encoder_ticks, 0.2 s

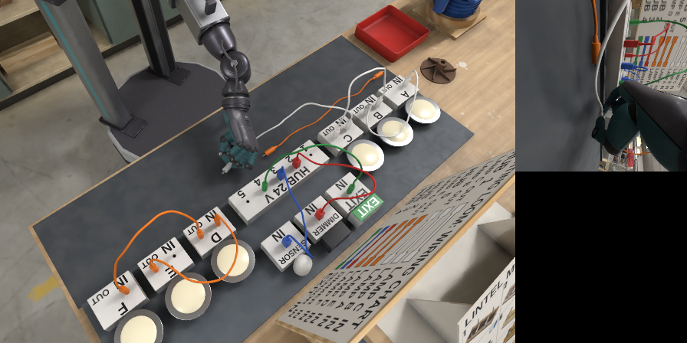R joints 28 66 93 -72 -30 24, 585 -416 19, -20 -75 -63, 96 -27 2, 0, tips 17 37 104, 19 58 103, 7 32 70, -7 28 65, -17 29 61. Torso joints 685. Base. Camera 847 -764 769, -22 43 -87, 88 48 1
2363,2804,93,1230,1703,2319,0,17,37,104,19,58,103,7,32,70,-7,28,65,-17,29,61,685,0,0,2048

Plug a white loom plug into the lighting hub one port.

2361,2823,87,1246,1682,2363,0,19,52,94,22,44,94,7,32,70,-8,28,63,-15,30,63,685,0,0,2048
